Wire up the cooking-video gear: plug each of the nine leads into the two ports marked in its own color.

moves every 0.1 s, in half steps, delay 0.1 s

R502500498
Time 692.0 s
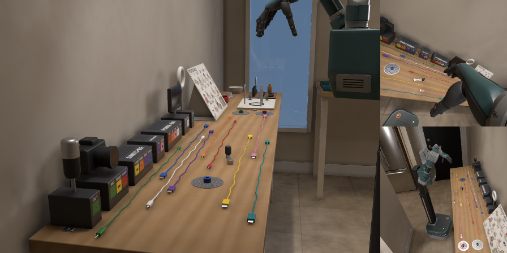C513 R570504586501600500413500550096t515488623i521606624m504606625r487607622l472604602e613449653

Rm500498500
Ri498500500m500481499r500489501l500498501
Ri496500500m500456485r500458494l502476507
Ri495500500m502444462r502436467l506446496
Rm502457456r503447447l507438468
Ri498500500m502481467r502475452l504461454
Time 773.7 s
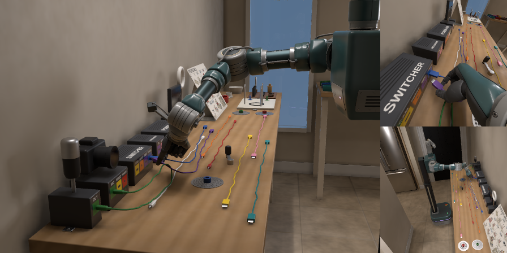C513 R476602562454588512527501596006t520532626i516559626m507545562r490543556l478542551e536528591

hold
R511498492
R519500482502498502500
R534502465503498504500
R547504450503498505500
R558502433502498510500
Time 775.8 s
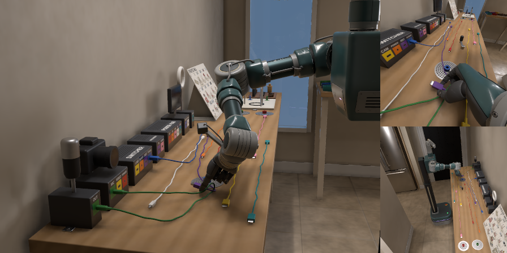C513 R509610524450586512523500597005t516533625i516561626m507545562r490543556l478542551e533539566

R502508500t502524491i503476490
Rt502527489i505474488
Rt503530488i505471487
R504500499502498500500t503533486i502469485
Rt504534484i506468484
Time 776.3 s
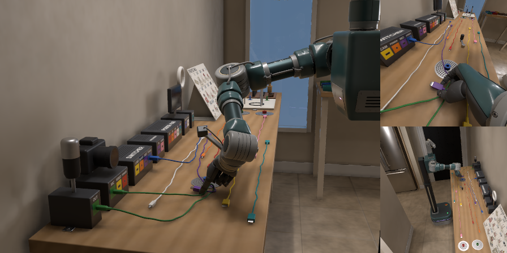C513 R509611524450586511523500597005t515533625i516560626m507545562r490543556l478542551e533540566

hold
R504500499500500500500t503534485i506469485m500500501
Rt502524490i504477490m500499503r500498502l501499502
Rt500508497i501492497m500499504r500496504l501499503
Rt500498499i499503499m500499506r500499507l501498508
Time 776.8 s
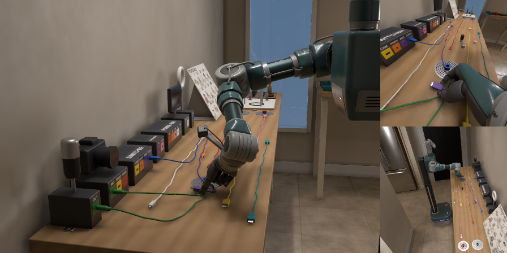C513 R509611524450586512522500597004t516533625i521560626m507545564r490542557l479541551e533540566

Rt500497499i494504499m500498508r500499505l500499504
Ri497503499m500499508
Rt499499500i497502500r500500502l500500502
Ri499500500r500500502l500500502
Rt498500500r500500502
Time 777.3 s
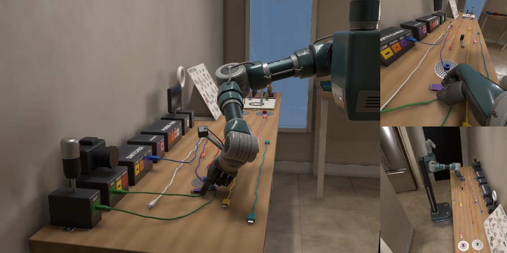C513 R509611524450586512522500597010t516529624i515564625m507543574r490541563l478540557e533541566

Rr500500502
Rl500499501
Rt498501500
hold
Rt499502500l501500500
R502498500l501500500
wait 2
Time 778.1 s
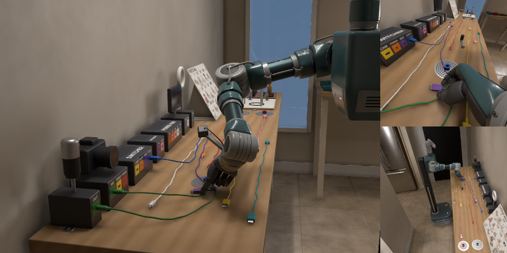C513 R509611524450586512522500597009t515530625i515564625m507543574r490541566l479539559e533540566

hold
R502492500t498502499
R504484499
R512472498e494474501
R522466496e494472499
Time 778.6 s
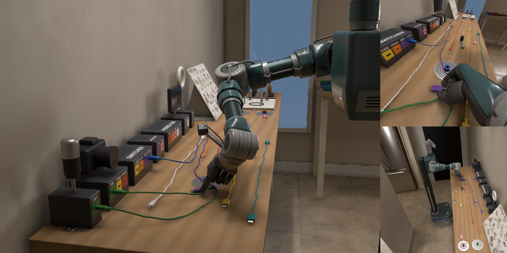C513 R509609524450586512522500597008t514531624i515564625m507543574r490541566l479539559e533540566

R529468492t499500500e496478499
R533476491e497484496
R523488493t501499500
hold
hold
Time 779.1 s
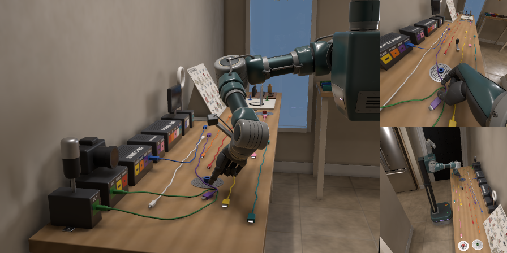C513 R515603523449586511522500598008t514531624i515564625m507543574r490541566l479539559e532534566

hold
hold
R501490496500498500500t501497500i500502500
R501480494500494500500
R500470488500484500500i500502500
R498466482500472500500
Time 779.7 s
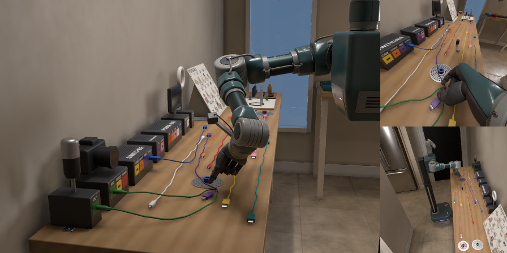C513 R515602523449586511521500598010t515529624i515565625m507543574r490541566l479539559e532533566

R495468476500462500500e497470507
R495474475500460500500
R496484478500468500500
R499490484500478500500
R500496490500488500500
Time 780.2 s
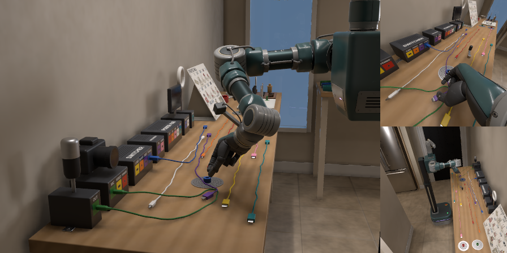C513 R513595517449586496493500600012t515528624i515566625m507543574r490541566l479539559e531526567

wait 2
R502500500
hold
B499497503
B497488511
B495475523
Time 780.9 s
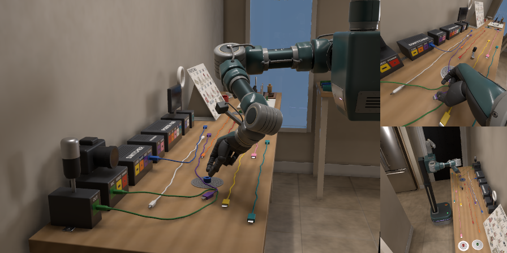C513 R513595516449586493487500599012t515528624i515566625m507543574r490541566l479539559e531525567

B492462535
B490452544
B489446550
B489444551
B490448549
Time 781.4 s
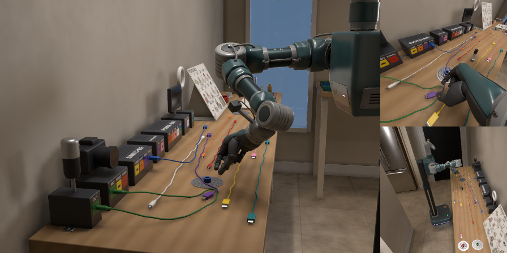C513 R521595521450586487475500597012t515528624i515566625m507543574r490541566l479539559e532525573

B491455542
B493466533
B495478521
hold
hold
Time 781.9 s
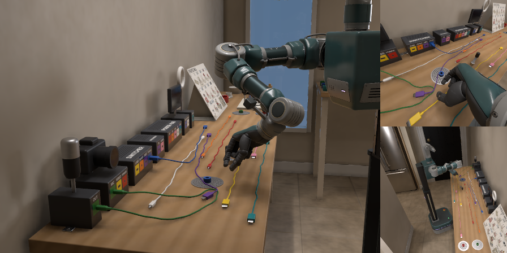C513 R528595527452586480462500593012t515528624i515566625m507543574r490541566l479539559e532525580

hold
hold
hold
hold
hold
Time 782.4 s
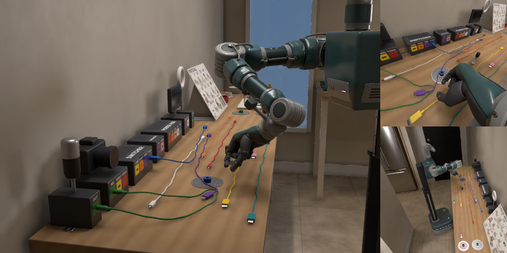C513 R528595526453586480462500593012t515528624i515566625m507543574r490541566l479539559e532525580

hold
hold
R498502498500492500500
R491508496500484500500
R478516494500470500500
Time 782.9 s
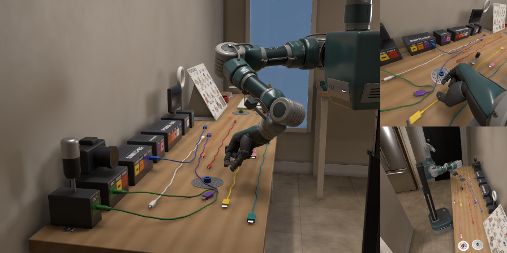C513 R528595527453586480461500592012t515528624i515566625m507543574r490541566l479539559e532525581

R465522491500458502500
R459526490500450502500
R461526489500450500500
R472518491502462500500
R485510495502474500500
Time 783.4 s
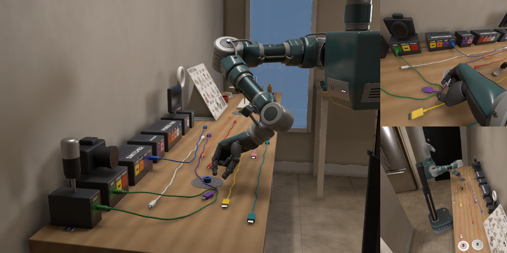C513 R520601524462586465432500573012t515528624i515566625m507543574r490541566l479539559e531520587

R495504495
hold
R502500498498500500500
hold
hold
